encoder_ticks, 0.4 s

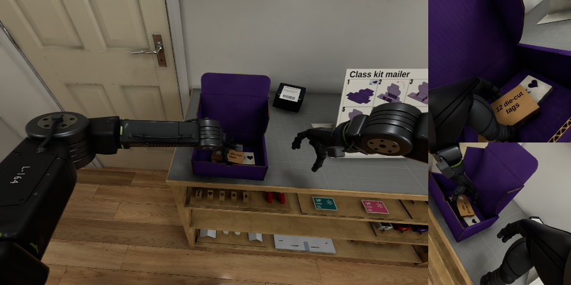R joints 114 67 -117 125 72 -49 45, 476 -202 143, -3 7 -100, 93 38 0, 67, tips 12 -1 104, 20 79 105, 6 79 105, -8 34 55, -18 33 50. L joints 81 27 -99 98 46 -57 81, 556 4 33, -3 -17 -99, -99 16 0, 51, tips 13 -8 104, 20 -72 105, 6 -72 105, -9 -36 47, -18 -35 43. Torso joints 678. Base. Head 6 46. Camera 134 7 529, 69 7 -72, 11 -99 0
3346,2809,713,3472,2872,1490,2560,67,12,-1,104,20,79,105,6,79,105,-8,34,55,-18,33,50,2975,2356,918,3165,2566,1399,2968,51,13,-8,104,20,-72,105,6,-72,105,-9,-36,47,-18,-35,43,678,0,0,2048,2117,2572

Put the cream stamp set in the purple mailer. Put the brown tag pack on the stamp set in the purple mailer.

3345,2807,714,3472,2872,1490,2561,67,12,0,104,20,79,105,6,79,105,-8,34,55,-17,33,50,2974,2356,918,3164,2567,1399,2968,60,13,-2,104,20,-77,105,6,-77,105,-9,-35,47,-18,-35,43,678,0,0,2048,2116,2572
